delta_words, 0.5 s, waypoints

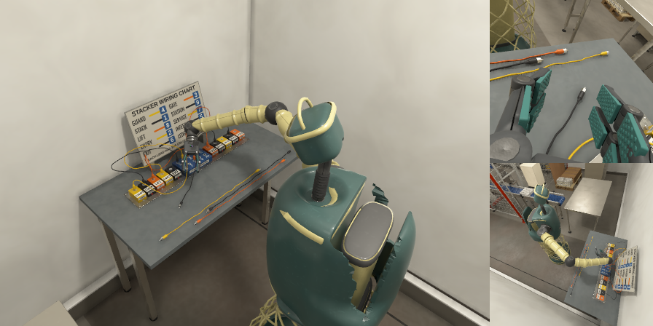R -266 1209 1432, 2 58 -82, -99 -11 -10, 60. Base. Camera 2212, 1 63 78, 100 -1 0

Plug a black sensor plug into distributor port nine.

R left 35 down 72 near 100 tipnear 13 cw 20 tipright 5 B500500500
